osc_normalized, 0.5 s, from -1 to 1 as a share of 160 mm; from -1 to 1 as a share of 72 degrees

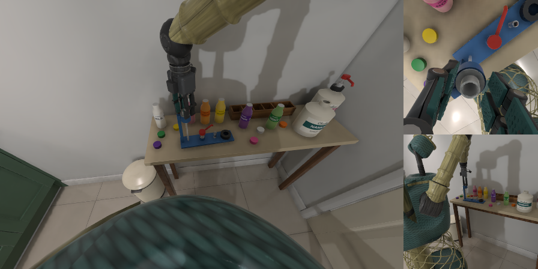R 454 302 207, -1 0 -100, -26 -97 1, 42. Base. Camera 118 38 537, 58 32 -75, 49 -87 0

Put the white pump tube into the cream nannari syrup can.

[0.000, 0.005, -0.004, 0.001, -0.002, -0.001, 0.97, 0.000, 0.000, 0.000]
